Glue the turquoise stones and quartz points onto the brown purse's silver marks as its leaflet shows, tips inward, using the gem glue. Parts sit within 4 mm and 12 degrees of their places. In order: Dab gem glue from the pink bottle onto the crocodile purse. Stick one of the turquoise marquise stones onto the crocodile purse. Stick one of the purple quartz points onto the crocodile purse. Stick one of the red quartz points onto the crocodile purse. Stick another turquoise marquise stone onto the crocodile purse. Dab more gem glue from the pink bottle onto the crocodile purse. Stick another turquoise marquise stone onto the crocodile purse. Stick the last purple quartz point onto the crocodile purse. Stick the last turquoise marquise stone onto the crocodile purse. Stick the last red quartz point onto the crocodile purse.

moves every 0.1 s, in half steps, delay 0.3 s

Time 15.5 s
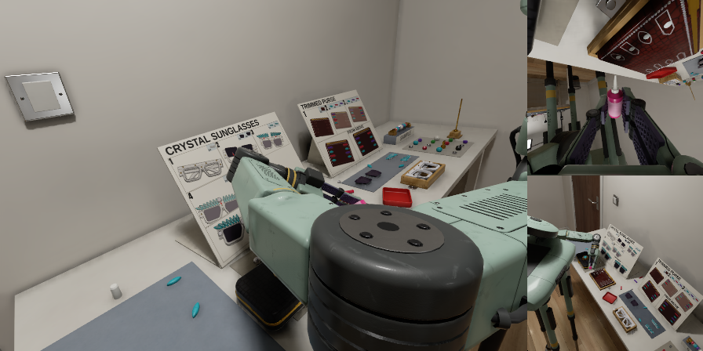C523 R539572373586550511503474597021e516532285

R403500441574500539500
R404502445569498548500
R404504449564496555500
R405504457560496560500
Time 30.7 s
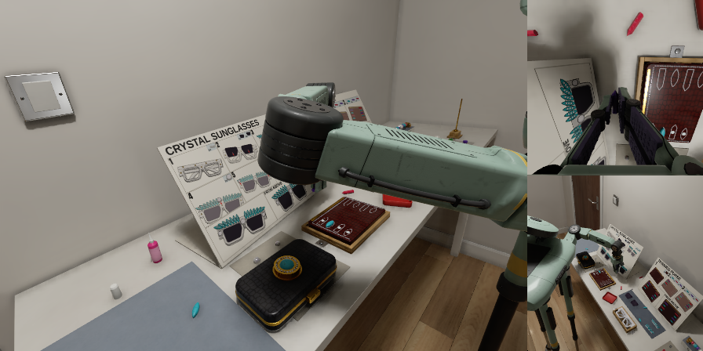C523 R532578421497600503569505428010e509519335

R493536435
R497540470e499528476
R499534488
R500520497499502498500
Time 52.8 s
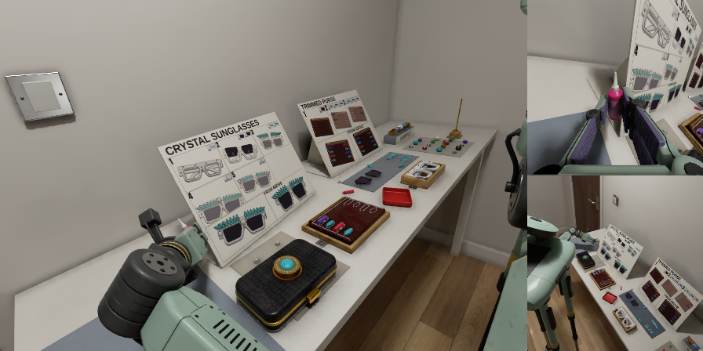C523 R459574362494539592587457524021e538582267

R619494488483518440500
R619496505475518436500
R614496529465520436500
R608496547457520437500
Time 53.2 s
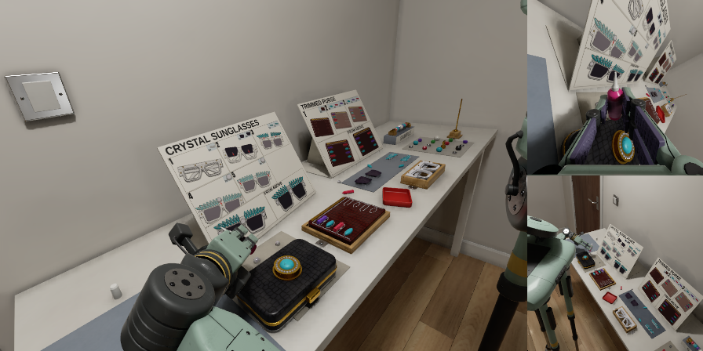C523 R485572353519538590565426517021e548582259

R607498559452520436500
R607498565449518436500
R609498568444518442500
R605500569444516455500
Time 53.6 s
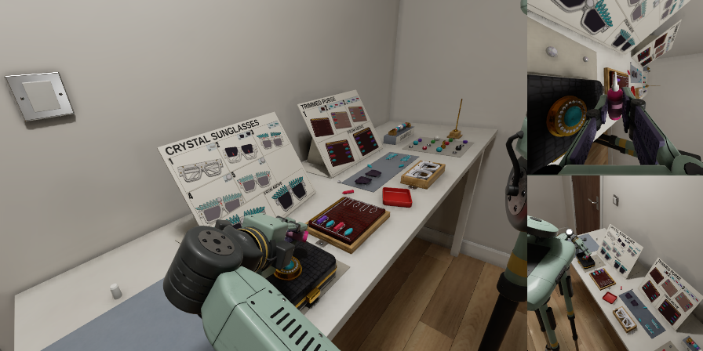C523 R509571358549543576530410532021e546572257

R605500573438514464500
R607502575436512471500
R608504577433512478500
R606504578433514481500
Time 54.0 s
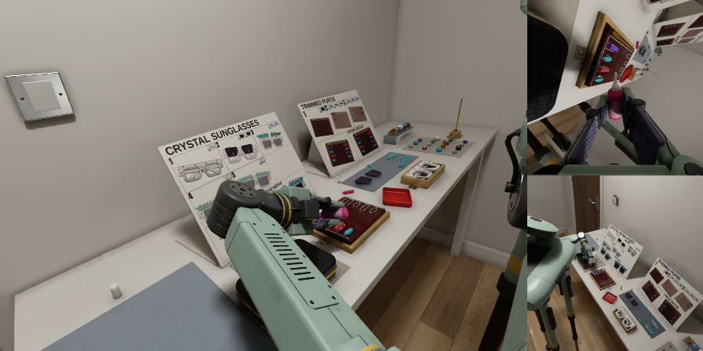C523 R532571372575543551501423564021e531558264

R603502577434514482500
R601504574438512484500
R575510556454508489500
R545516534471504492500
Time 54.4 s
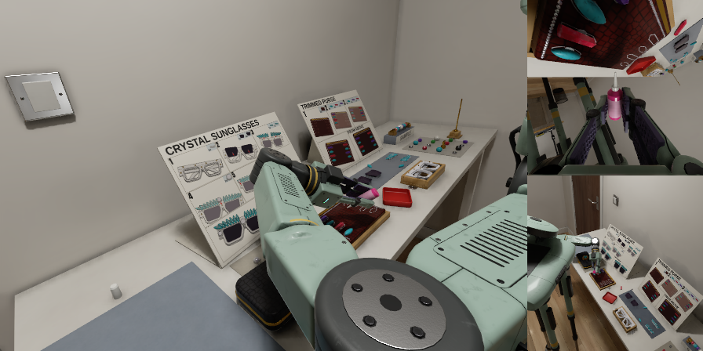C523 R554572388586546520498463593021e515542287

R520512517486500495500
R506506505
hold
hold
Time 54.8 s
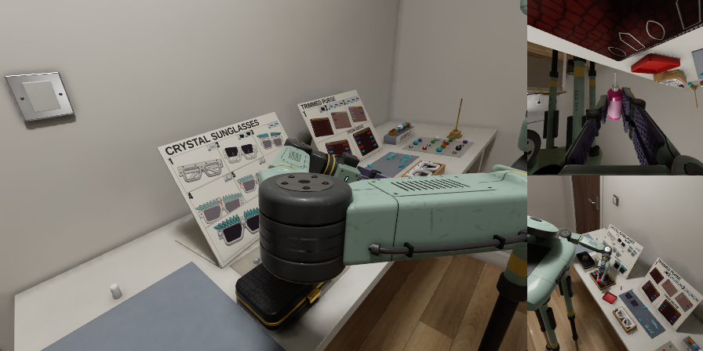C523 R570574400591541497504498600021e507536313

R500522500
R501542502
R501534502
hold
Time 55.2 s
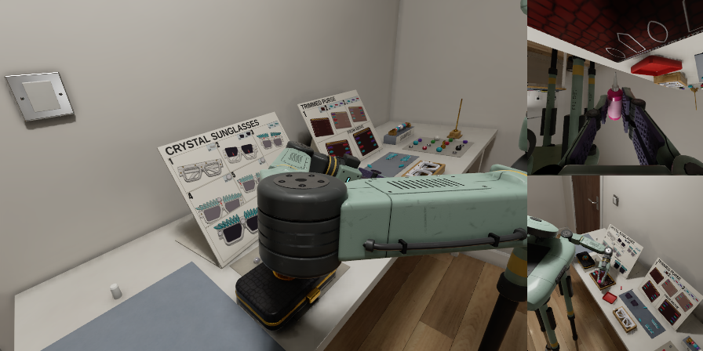C523 R571575401591541497503500600021e507536314

hold
hold
R494490502
R489482508
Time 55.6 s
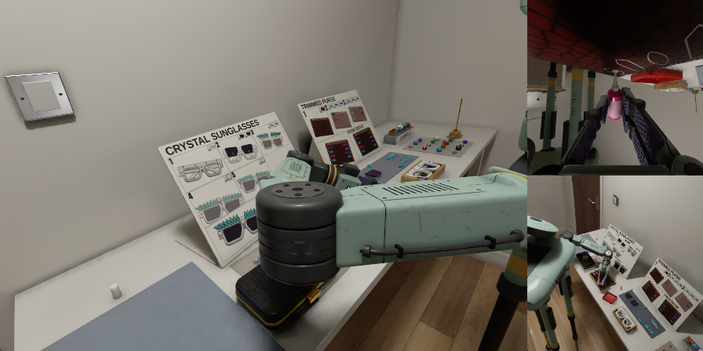C523 R571580401591541497503500600021e506539314

R481488514
R477500520
R482510516
R490514507
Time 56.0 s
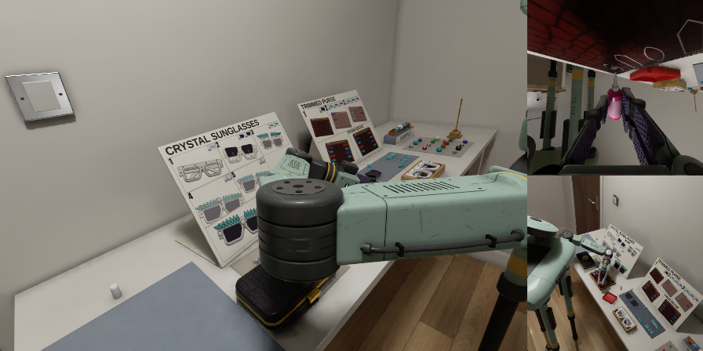C523 R570578402591541497503500600021e506538315

R497512502
hold
R500500500
R498498501
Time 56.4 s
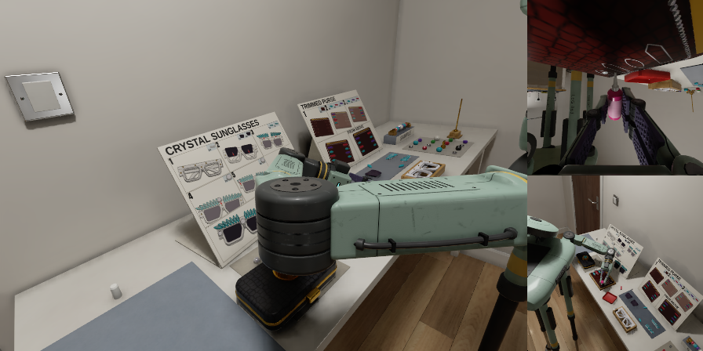C523 R567580405591540497503500600021e506539318

R496490505
R493484510
R487488520
R484500525
R487510520
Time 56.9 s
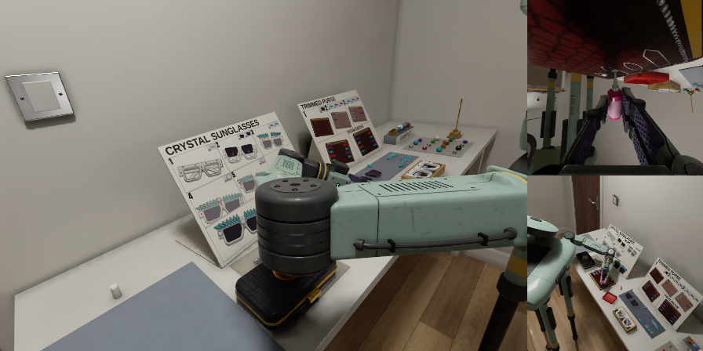C523 R566580405591541497503500600021e506539318

R493514510
R498510504500500500500
hold
hold
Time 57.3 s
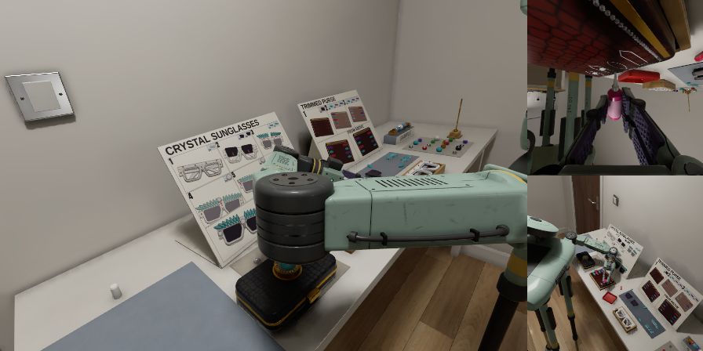C523 R563579409591541497504500600021e505539322

R500498500
R495490504
R489484508
R481488514
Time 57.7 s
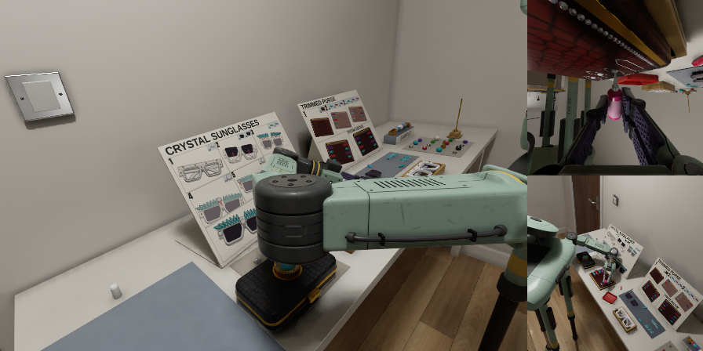C523 R563580410591541497504500600021e505540323

R476498518
R482510516
R490516507
R497512502
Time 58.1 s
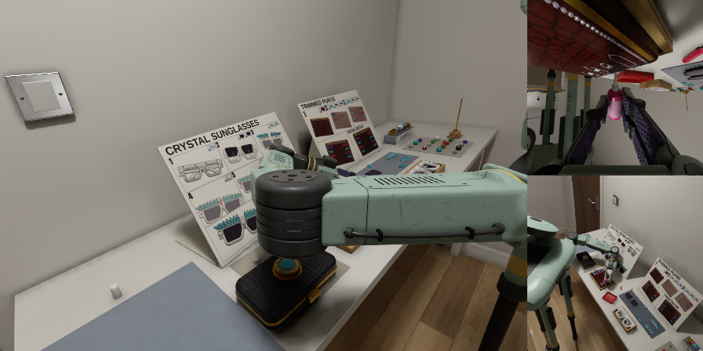C523 R560578412591541497504500600021e505539324

hold
hold
R500496500
R493478500
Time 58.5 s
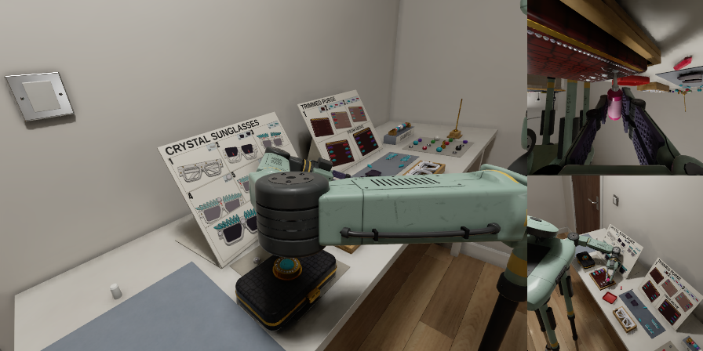C523 R558580414591540497504500600021e505541326

R487462500
R490470500
hold
R498500501
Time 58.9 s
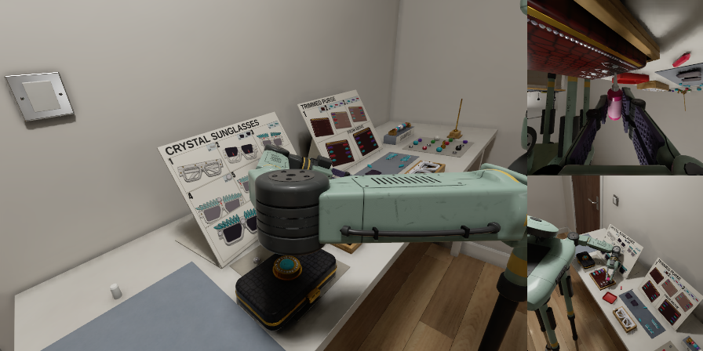C523 R557577414591541497504500600021e505540326

hold
R498498497501500502500
R485488484511498504500
R468480467525494506500
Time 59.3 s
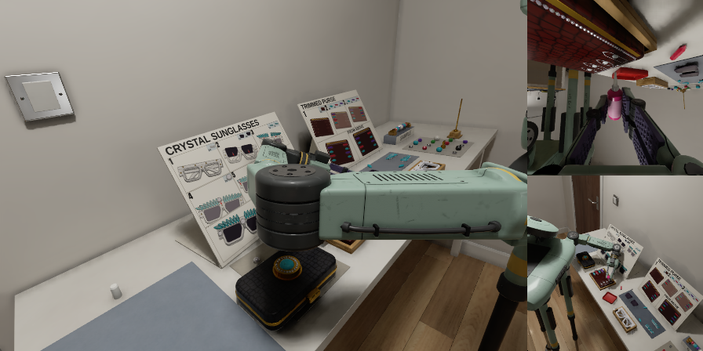C523 R556575414591541497504500600021e505538326

R440482440546490511500
R419492419561488514500
R407496407568486517500
R409496406569486518500
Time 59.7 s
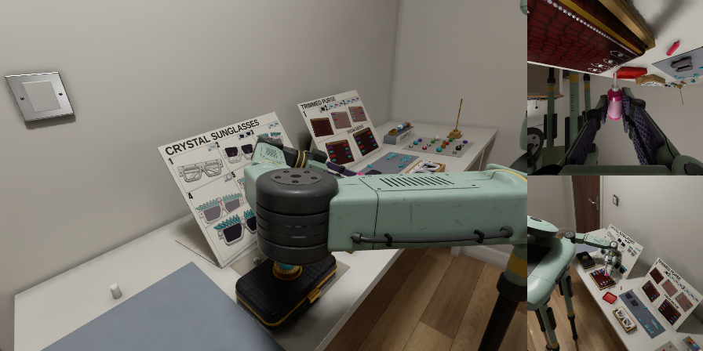C523 R551572409590544505501487599021e506537319

R409496409567488522500
R407498410565488526500
R411500415561488534500
R410502417558486544500
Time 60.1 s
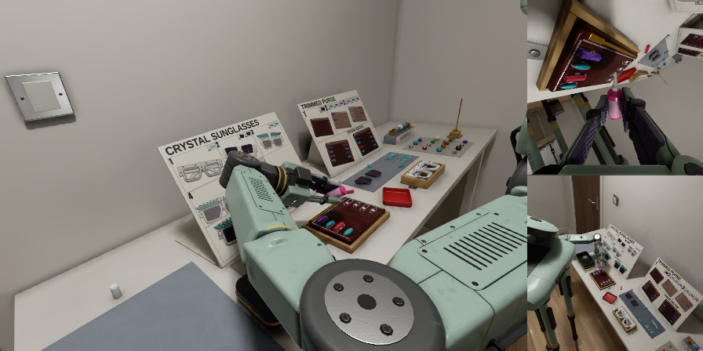C523 R532571389581545537496440580021e515547287

R411502422554484555500
R409504426550484560500
R405504431548482564500
R405504444543484563500
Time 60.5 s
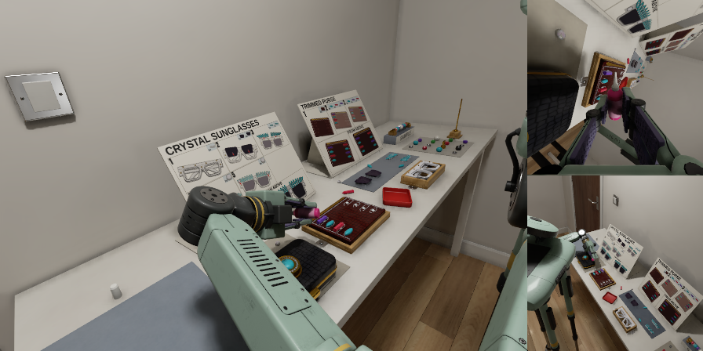C523 R513571371563542565511412547021e530562267

R397504463537484565500
R391506485527484562500
R383508511517484562500
R378508531507484560500
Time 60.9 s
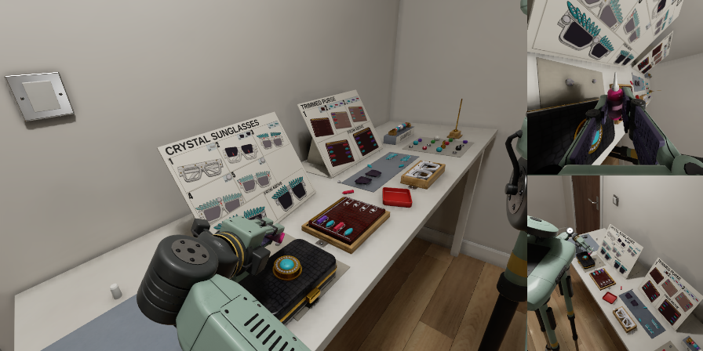C523 R493572357534540585549415520021e543576260

R371508545503482560500
R370508550502482559500
R371508552502482559500
R373508551500482560500
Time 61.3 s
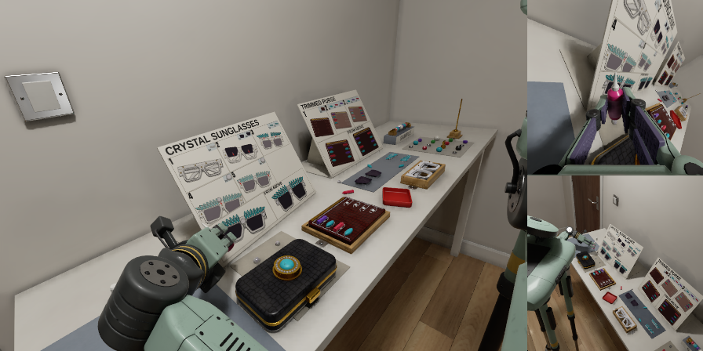C523 R467573359507539592579442518021e540581265

R379512549501482557500
R394522545500484550500
R427542533501488534500
R460558520502492519500
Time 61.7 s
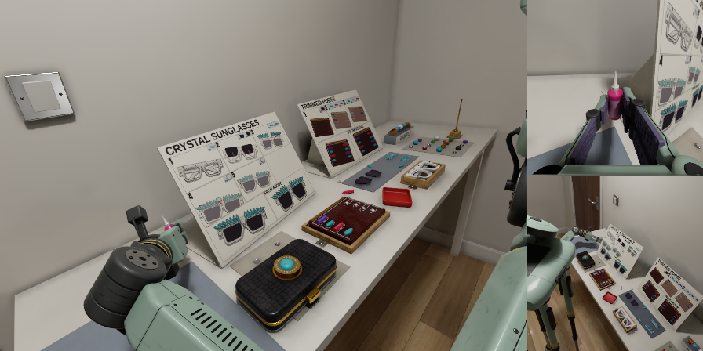C523 R440575369480536591594480528021e531581275

R484560512
R496548508
R501528504
hold
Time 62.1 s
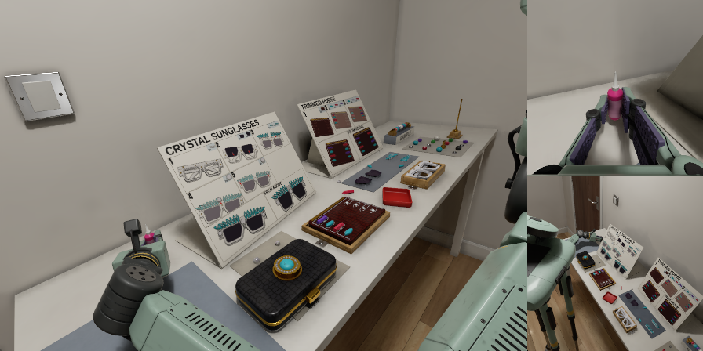C523 R427585374467529590594500535021e528586284

hold
hold
R500500500500500500518
hold
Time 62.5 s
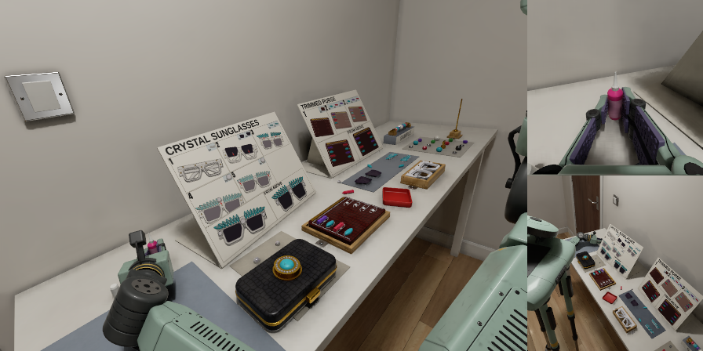C523 R427590375467529590594500535021e529590285

hold
hold
hold
hold
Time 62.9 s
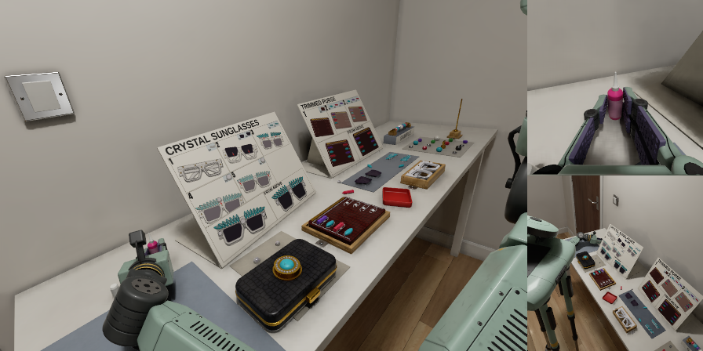C523 R427590375467529590594500535029e529590285

R502498496
R510488473
R520472447494500499500
R524442439480500493500
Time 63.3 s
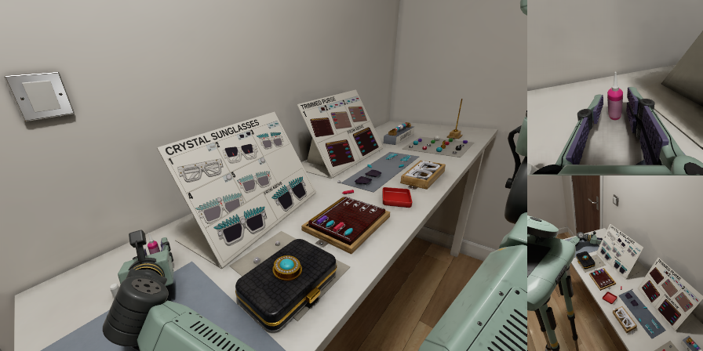C523 R427590375467529590594500535039e529590285

R529420448462502486492
R548430444458502484500
R572456436465500486500
R591484431472500489500
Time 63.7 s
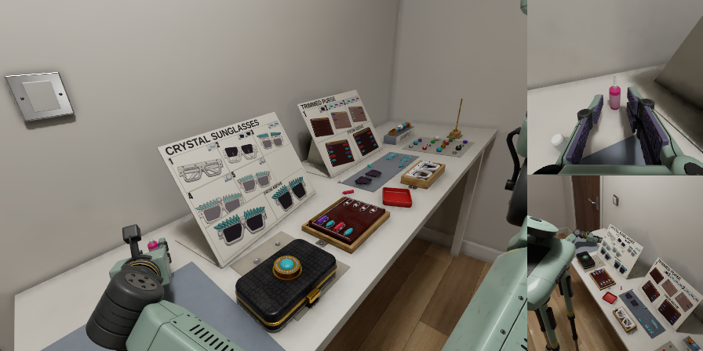C523 R431581365468538586594500535039e531585278

R601496439476502491500
R608502461477502490500
R607502489480502490500
R609504525480502490500
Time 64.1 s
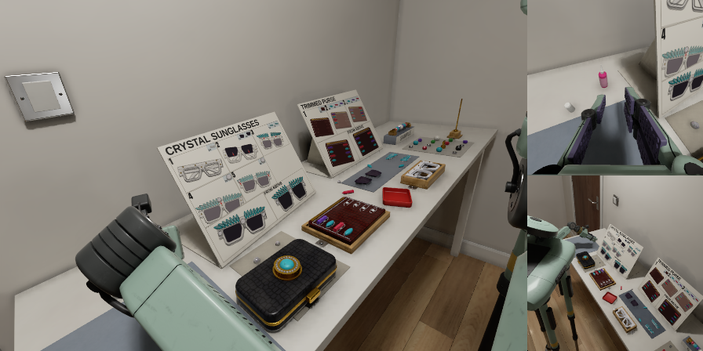C523 R447573351472561574594500535031e535569264

R610502553478502491500
R613502570478502491500
R611502574478502491500
R611500577480502490500
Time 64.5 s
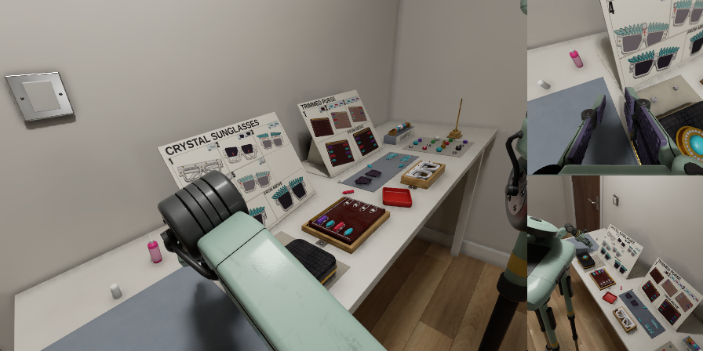C523 R470573351476573563594500535031e545564254

R610500580480502490500
R612500579478500491500
R613500580478500491500
R611500577480502490500
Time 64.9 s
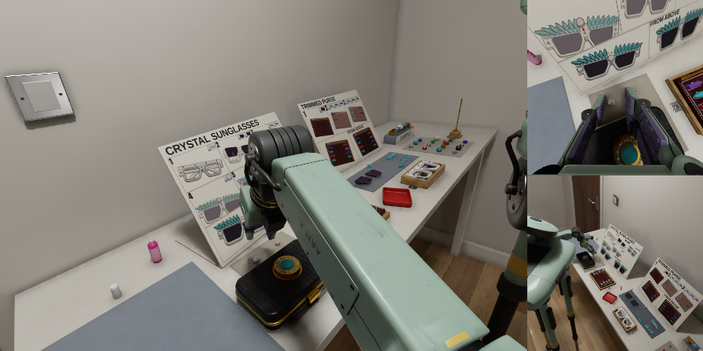C523 R493574367480584551594500535031e540551256

R611500577480502490500
R609500575480500490500
R609500575481500492500
R609500575481502492500
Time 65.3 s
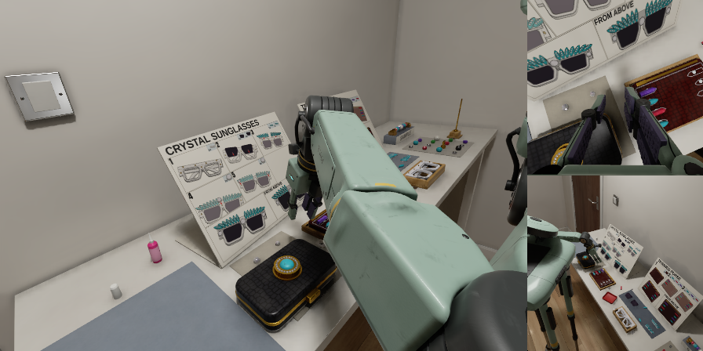C523 R517574383486592537594500535031e526535269

R612500579478502491500
R612500579478500491500e473462673
R609500575480500490500e484498678
R609500575480500490500e500498670
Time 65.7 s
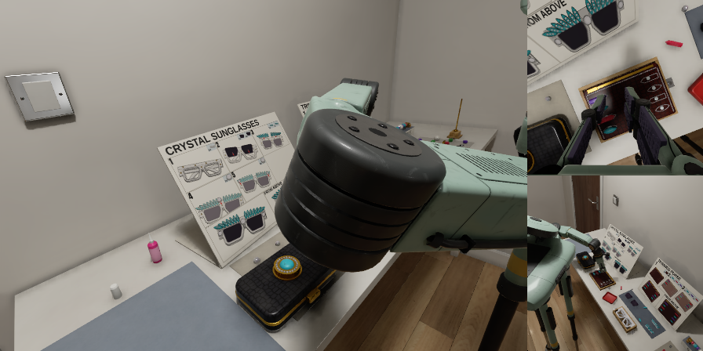C523 R541574400491597522594501535031e514519297

R601500571481500492500e516506661
R585500559485500494500e517522630
R560502540491500494500e517522590
R531502522
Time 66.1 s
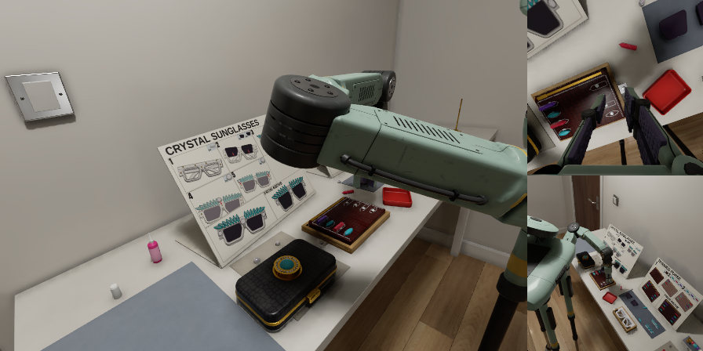C523 R564574416497600506594501535031e511513335

hold
hold
hold
B499499500
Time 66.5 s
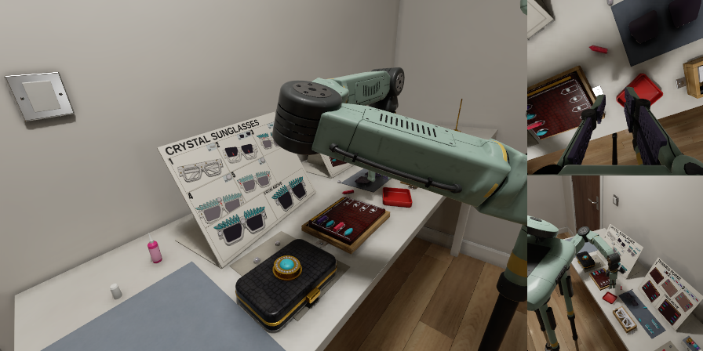C523 R575574423500600500594500535031e515516356

B496494500
B491488500
B487481500
B483474500
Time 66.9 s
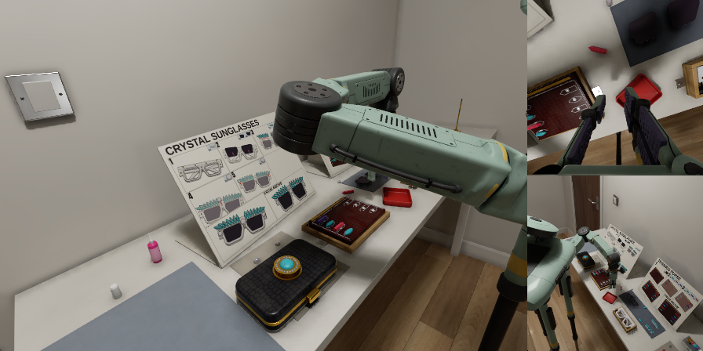C523 R575574424500600500594500535031e515516356

B479469500
B476465501
B474462501
B474460501
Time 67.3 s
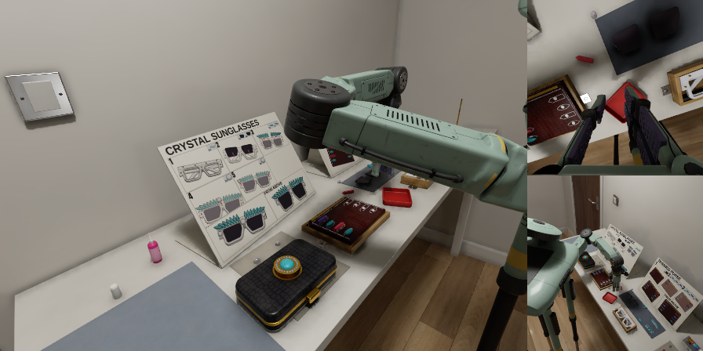C523 R581574432500600500594500535031e520516363

B473459500
B473459500
B474461500
B475463501
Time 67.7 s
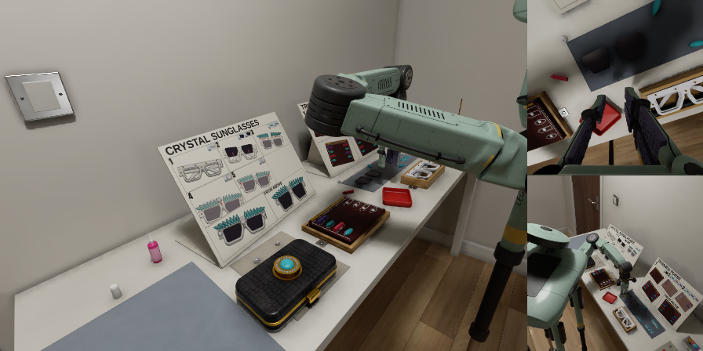C523 R593574448500600500594500535031e531516378

B477466501
B481472500
B485478500
B490484500
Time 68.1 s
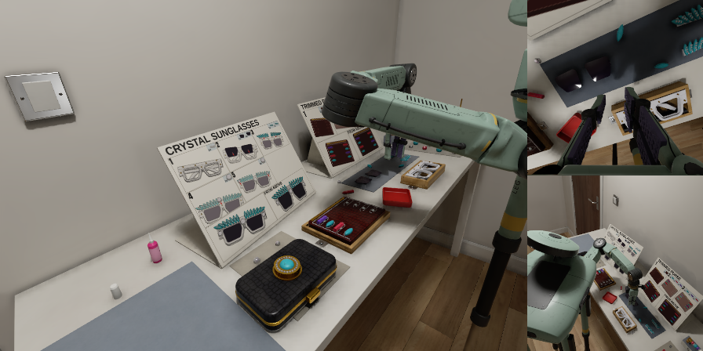C523 R605574464500600500593500536031e543516395

B494490500
hold
hold
hold
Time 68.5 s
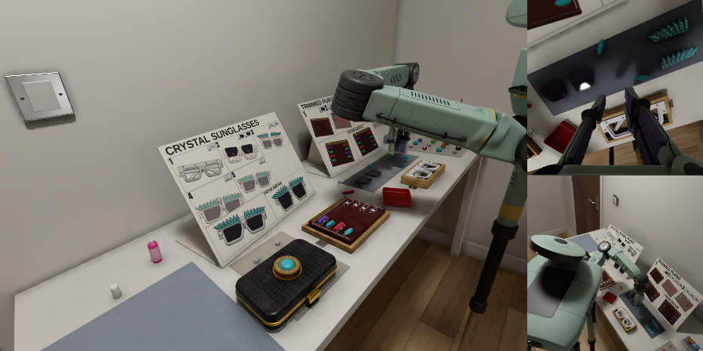C523 R611574473500600500593500536031e551516404

hold
hold
R476506525500512500500
R452514553500524500496
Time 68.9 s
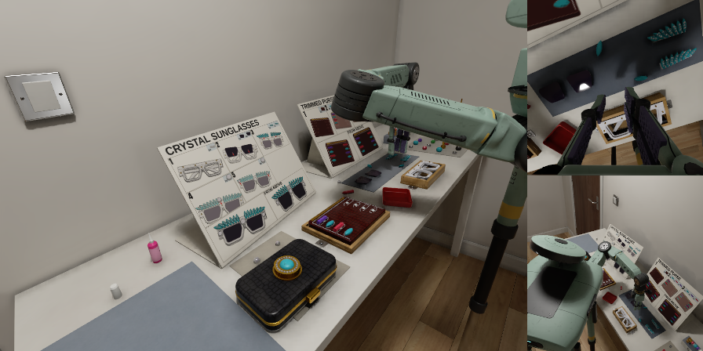C523 R611574473500600500593500535031e551516405

R434526575500534500500
R432534579500536500500
R449544556500526500500
R474548529501514502500
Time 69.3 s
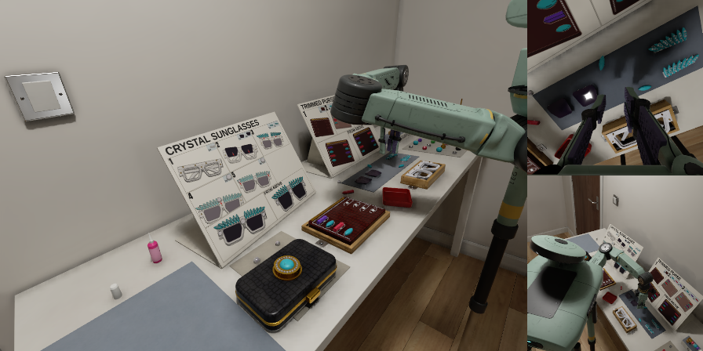C523 R605576480500600500597500524028e551519407

R490534510
hold
hold
R500500500500500500500
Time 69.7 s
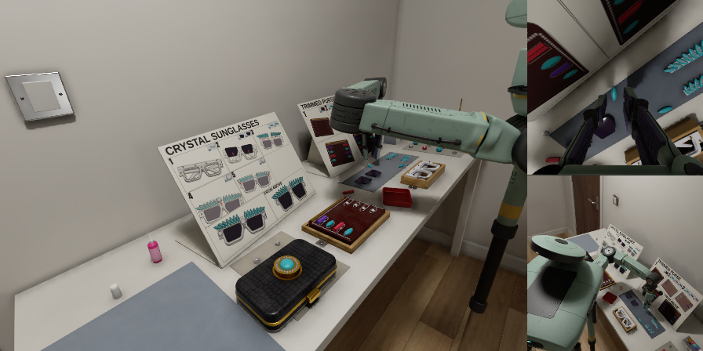C523 R596585491500600500600500508027e551526412

R500500500
R502502499500500500494
R502518496
R501534494500498500500
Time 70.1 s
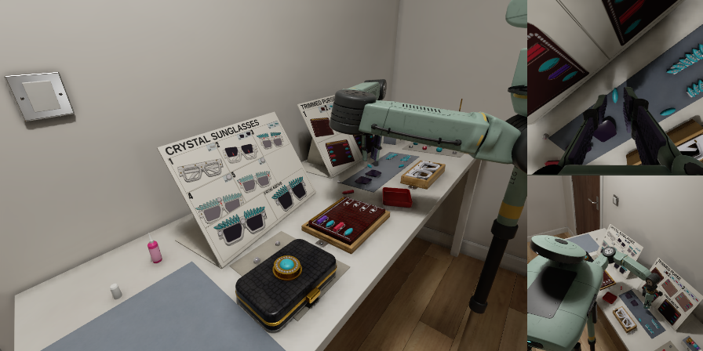C523 R595586491500600500600500508027e551527412

R499538496
R500530500
R500516500
hold
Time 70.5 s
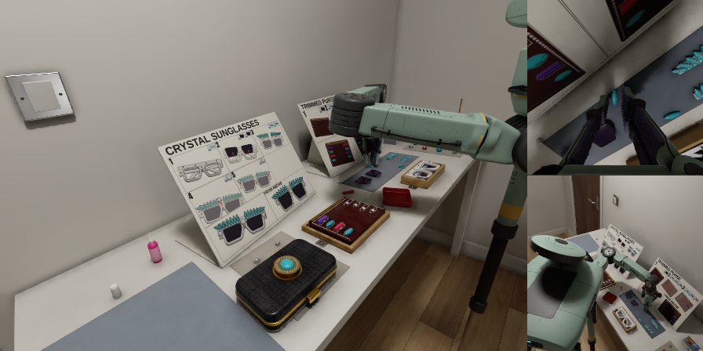C523 R596590490500600500600500509021e551528412

R500508500500500500495
hold
hold
hold
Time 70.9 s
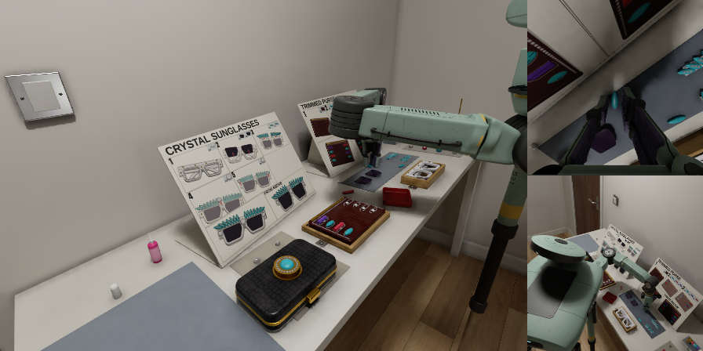C523 R596592490500600500600500509021e550530412

R500508500500500500492
hold
hold
hold
